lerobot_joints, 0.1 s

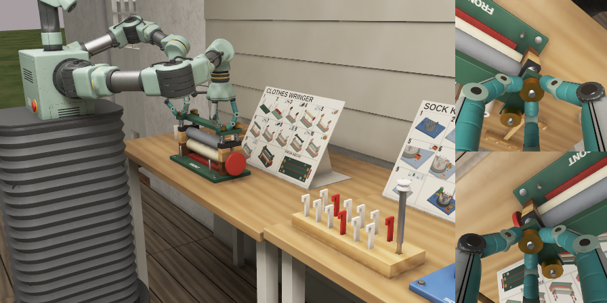R joints 96 66 -86 106 -127 122 151, 447 -386 184, 0 1 -100, 89 46 0, 22, tips 0 -19 146, 16 10 146, -17 10 146. L joints 112 -1 -107 89 -93 89 -151, 445 -88 185, 0 1 -100, -88 47 0, 22, tips 0 20 146, 16 -10 145, -17 -9 146. Torso joints 315. Base. Camera -364 -1761 566, 50 82 -28, 85 -52 -3
{"right_j1.pos": 96.3, "right_j2.pos": 66.4, "right_j3.pos": -86.3, "right_j4.pos": 106.1, "right_j5.pos": -126.7, "right_j6.pos": 121.5, "right_j7.pos": 151.0, "right_grip.pos": 16, "right_thumb_x.pos": 0.0, "right_thumb_y.pos": -19.2, "right_thumb_z.pos": 145.8, "right_index_x.pos": 15.9, "right_index_y.pos": 9.8, "right_index_z.pos": 146.1, "right_middle_x.pos": -16.9, "right_middle_y.pos": 9.9, "right_middle_z.pos": 145.6, "left_j1.pos": 111.9, "left_j2.pos": -1.3, "left_j3.pos": -106.9, "left_j4.pos": 88.7, "left_j5.pos": -93.2, "left_j6.pos": 88.7, "left_j7.pos": -150.7, "left_grip.pos": 16, "left_thumb_x.pos": 0.0, "left_thumb_y.pos": 19.5, "left_thumb_z.pos": 145.9, "left_index_x.pos": 15.6, "left_index_y.pos": -9.6, "left_index_z.pos": 144.9, "left_middle_x.pos": -16.9, "left_middle_y.pos": -9.2, "left_middle_z.pos": 145.9, "t1.pos": 315.5, "forward.pos": 0.0, "left.pos": 0.0, "turn_left.pos": 0.0}

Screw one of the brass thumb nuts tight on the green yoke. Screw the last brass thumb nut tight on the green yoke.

{"right_j1.pos": 94.8, "right_j2.pos": 66.1, "right_j3.pos": -84.2, "right_j4.pos": 106.1, "right_j5.pos": -128.3, "right_j6.pos": 123.4, "right_j7.pos": 165.6, "right_grip.pos": 5, "right_thumb_x.pos": 0.0, "right_thumb_y.pos": -1.3, "right_thumb_z.pos": 136.9, "right_index_x.pos": -7.2, "right_index_y.pos": -5.1, "right_index_z.pos": 131.1, "right_middle_x.pos": 3.2, "right_middle_y.pos": -4.7, "right_middle_z.pos": 132.6, "left_j1.pos": 112.0, "left_j2.pos": -1.1, "left_j3.pos": -106.9, "left_j4.pos": 88.7, "left_j5.pos": -92.8, "left_j6.pos": 88.2, "left_j7.pos": -165.9, "left_grip.pos": 5, "left_thumb_x.pos": 0.0, "left_thumb_y.pos": -1.9, "left_thumb_z.pos": 134.6, "left_index_x.pos": -7.4, "left_index_y.pos": 3.3, "left_index_z.pos": 129.9, "left_middle_x.pos": 9.4, "left_middle_y.pos": 7.3, "left_middle_z.pos": 126.9, "t1.pos": 315.8, "forward.pos": 0.0, "left.pos": -0.1, "turn_left.pos": 0.0}
